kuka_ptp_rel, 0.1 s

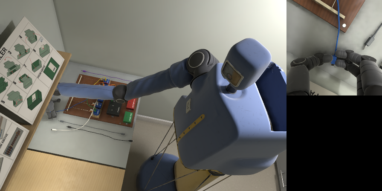R joints 40 9 2 47 -34 -89 -78, 954 -365 8, -3 -7 -100, -25 97 -6, 5, tips 0 -15 158, 15 12 160, -15 13 160. Torso joints 934. Base. Camera 511 478 1557, -13 -54 -83, -99 5 12

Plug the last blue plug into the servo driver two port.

PTP_REL {A1 -0.01, A2 -0.09, A3 0.36, A4 0.47, A5 -0.24, A6 -0.54, A7 0.04}
GRIP(0.0)
SET_middle({middle_x 0.0, middle_y -1.3, middle_z 0.2})
